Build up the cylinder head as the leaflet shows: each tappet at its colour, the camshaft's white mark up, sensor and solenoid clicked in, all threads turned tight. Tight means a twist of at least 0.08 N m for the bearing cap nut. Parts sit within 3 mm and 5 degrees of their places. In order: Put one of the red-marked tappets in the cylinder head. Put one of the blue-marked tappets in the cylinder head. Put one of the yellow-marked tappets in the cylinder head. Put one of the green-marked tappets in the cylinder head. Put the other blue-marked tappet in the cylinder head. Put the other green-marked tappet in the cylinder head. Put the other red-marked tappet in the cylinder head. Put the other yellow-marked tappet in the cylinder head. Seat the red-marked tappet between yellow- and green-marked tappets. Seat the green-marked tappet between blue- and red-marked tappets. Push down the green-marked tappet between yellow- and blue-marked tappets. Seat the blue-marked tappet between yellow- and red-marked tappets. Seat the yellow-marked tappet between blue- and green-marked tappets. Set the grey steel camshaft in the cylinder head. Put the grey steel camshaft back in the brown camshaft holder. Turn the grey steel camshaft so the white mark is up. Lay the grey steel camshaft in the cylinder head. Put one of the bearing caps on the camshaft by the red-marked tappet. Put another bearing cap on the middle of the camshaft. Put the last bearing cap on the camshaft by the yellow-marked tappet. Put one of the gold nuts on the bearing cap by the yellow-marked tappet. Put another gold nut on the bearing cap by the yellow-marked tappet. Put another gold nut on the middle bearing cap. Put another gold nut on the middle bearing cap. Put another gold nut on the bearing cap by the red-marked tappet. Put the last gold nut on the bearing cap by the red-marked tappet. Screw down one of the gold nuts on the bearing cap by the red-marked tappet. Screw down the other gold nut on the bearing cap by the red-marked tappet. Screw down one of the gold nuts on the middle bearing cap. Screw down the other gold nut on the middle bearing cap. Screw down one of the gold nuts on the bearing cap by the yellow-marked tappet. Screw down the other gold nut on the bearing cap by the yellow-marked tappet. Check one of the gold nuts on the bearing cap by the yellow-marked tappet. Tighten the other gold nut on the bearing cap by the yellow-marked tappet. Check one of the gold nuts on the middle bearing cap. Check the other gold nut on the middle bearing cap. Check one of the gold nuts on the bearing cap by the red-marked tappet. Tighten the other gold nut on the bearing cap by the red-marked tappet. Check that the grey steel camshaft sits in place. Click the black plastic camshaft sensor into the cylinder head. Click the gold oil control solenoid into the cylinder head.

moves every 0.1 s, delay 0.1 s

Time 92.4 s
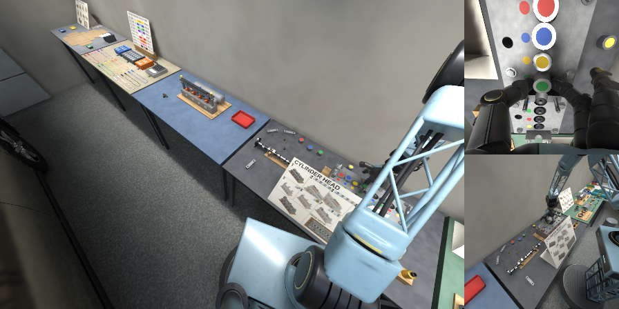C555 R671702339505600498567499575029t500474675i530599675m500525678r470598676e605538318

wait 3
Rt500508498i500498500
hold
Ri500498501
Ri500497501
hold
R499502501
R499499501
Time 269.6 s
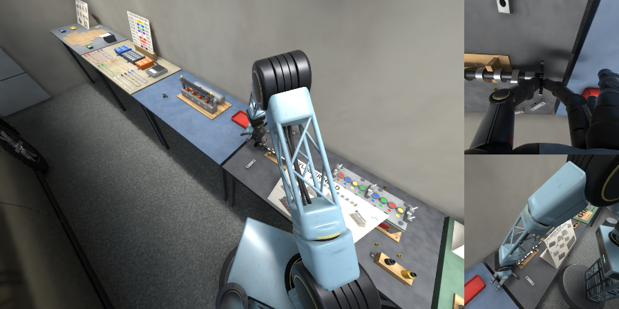C555 R538712428517597520425500566001t500486676i530609669m500511678r470609670e525555341

R500499500499500501500i500492505r500495503
R502499502494500505500i500492504r500496503
R504498504489500509500i500494503r500496502
R506498506487500511500i500495502r500498501
R506499506487500512500i500496502r500501499
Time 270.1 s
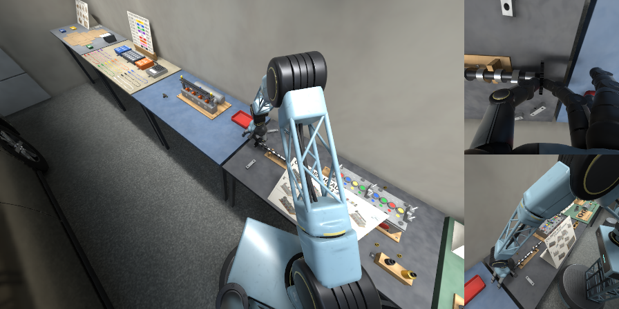C555 R539712429509599509425501566001t500486675i530598675m500511678r470603673e534556344

R506499506487500513500r500498501
R507500507486500513500
R506501507486500513500
R506501506486500513500
R506502506486500513500r500498501
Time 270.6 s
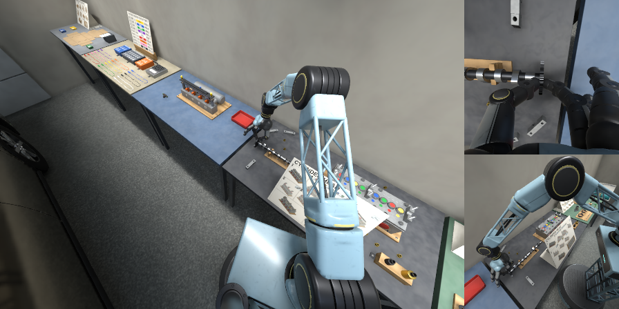C555 R541712431487598484425501566001t500486676i530595676m500511678r470602674e557568353

R505502505487500512500
R503501503492500508500
Rt500510496m500486494
Rt500503499m500495498
Rt500499500m500501500r500501500
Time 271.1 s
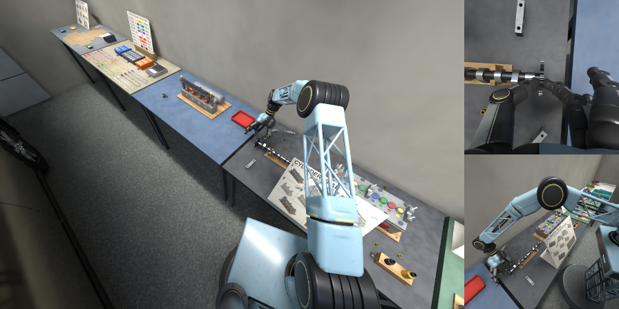C555 R542713433474592470425500566002t500486676i530595676m500511678r470600674e567582359

R501500500
Rt500499500
Rm500500499r500499500
Rt500497499m500502499
Rt500492500i500510495m500508500r500508495
Rt500490500i500517491m500512500r500514491
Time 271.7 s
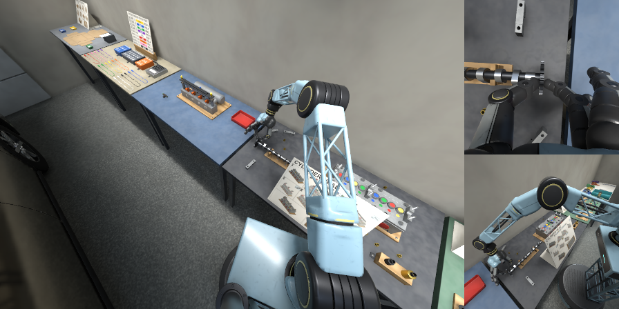C555 R543713433474592470425500566007t500484676i530595676m500513678r470600675e567582358

Rt500493500i500520488m500508500r500515490
Ri500516489m500504500r500513490
Ri500513490r500511491
Ri500509493r500508493
Rr500505496
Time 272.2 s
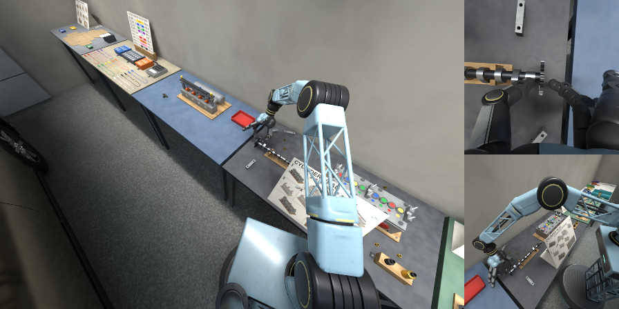C555 R543713433474592470425500566025t500475676i530619662m500523678r470619661e567582359

Ri500502498
Ri500501499r500501499
hold
R500499500
R501495502
R503490503
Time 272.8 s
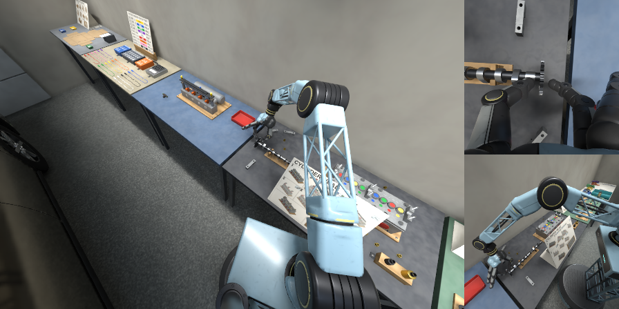C555 R543712433474592470425500566025t500475676i530624657m500523678r470624657e567582358

R505486504e498494498
R504484504501500499500
R500484501506500495500
R496485496511500490500
R493488492513500488500
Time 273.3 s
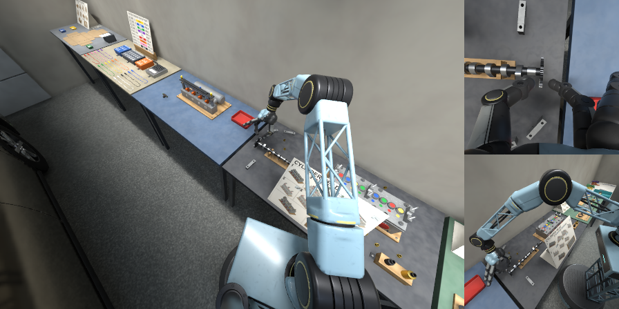C555 R544705434478594476425500566025t500475676i530624657m500523678r470624657e565576356

R491494490514500488500
R492498490514500487500
R492498490513500488500
R494498494508500493500
R498499498
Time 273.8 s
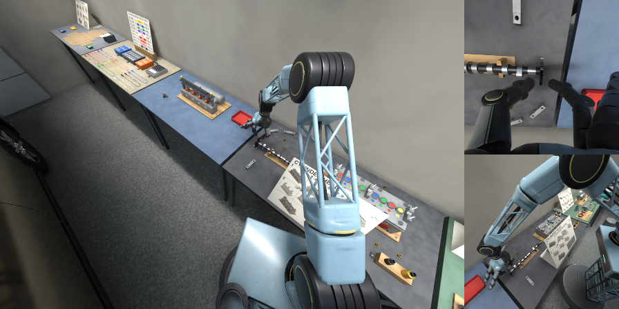C555 R540703430499600499425499566025t500475676i530624657m500523678r470624657e550556346

hold
hold
hold
hold
hold
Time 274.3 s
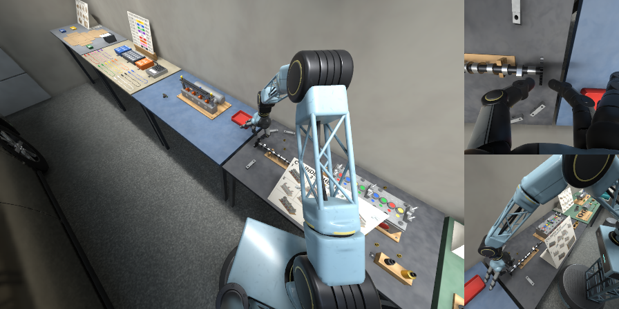C555 R540703430500600500425500566025t500475676i530624657m500523678r470624657e548554345

hold
hold
R497501496506500495500
R493501491511500490500
R489500488513500488500
R491502491512500488500
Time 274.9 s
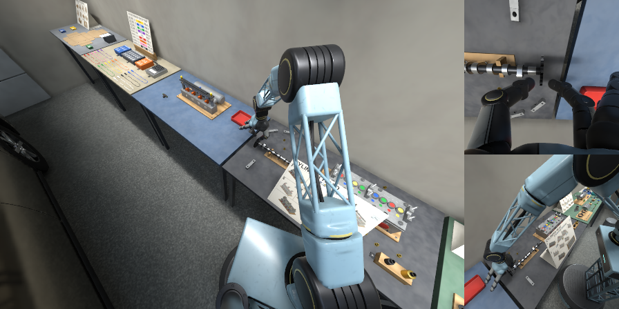C555 R538703428508599510425500566025t500475676i530624657m500523678r470624657e541551342

R497509496508500492500
R501513501
R504516503
R504516503
R501512502
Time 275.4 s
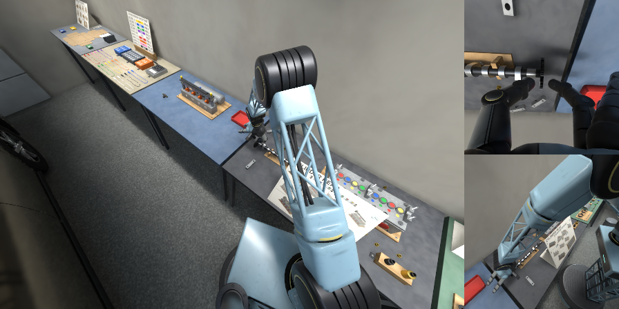C555 R538709427517597519425500567025t500475676i530624657m500523678r470624657e526552339

R501508501
R502504501
R501501500
hold
Rt500501500m500499500
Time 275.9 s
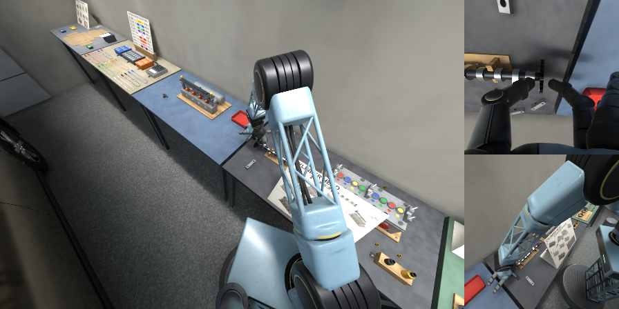C555 R538712428517597519425500566025t500475676i530624657m500523678r470624657e526555342

Rt500504500m500496500
hold
Rt500504500m500496500
Rt500504500m500496500
Rt500504500m500496500
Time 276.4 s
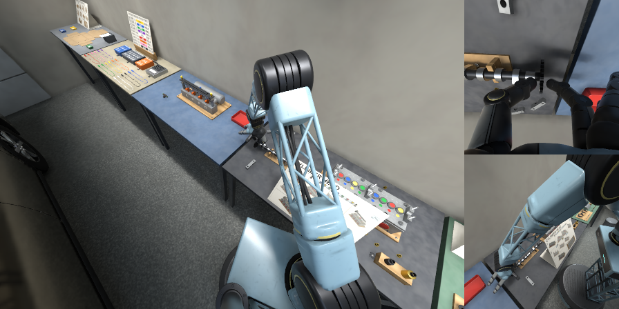C555 R538712428517597519425500566017t500479676i530625657m500519678r470624657e526555341

Rt500504500m500496500
Rt500504500m500496500
Rt500504500m500496500
Rt500504500m500496500
Rt500504500m500496500
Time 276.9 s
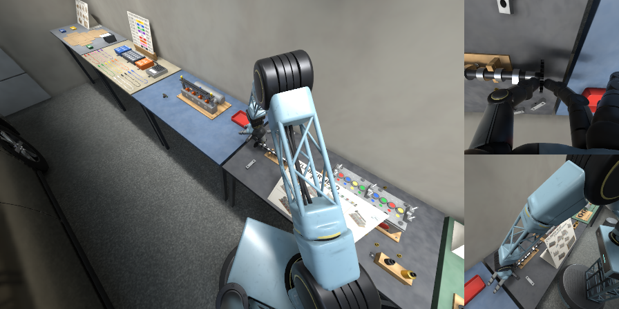C555 R538712428517597519425500566005t500485676i530625657m500513678r470624657e526555341

Rt500501499m500498499
Rt500506497i500497503m500490495r500496504
Rt500510495i500493506m500483492r500493506
Rt500512495i500493506m500481491r500493506
Ri500492506r500492506
Ri500492506r500492506
